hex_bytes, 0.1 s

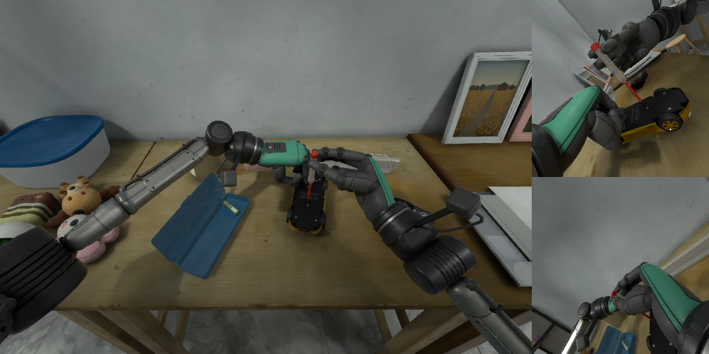R 85 253 325, -91 -8 40, 41 -11 91, 7, tips 14 37 125, 20 59 127, 4 58 126, -11 43 56, -22 42 51. L 85 368 387, 49 87 4, -87 49 -1, 0, tips 21 -44 81, 17 -50 125, 6 -43 74, -10 -40 66, -23 -39 60. Base. Head 5 25. Camera 419, -2 66 75, 100 2 0

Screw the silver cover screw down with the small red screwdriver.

800800800800800800FFF80080080080080080080D80A804800800800800800800800800800800800800FFF800800800800800800800800800800800800800800800800800800800800
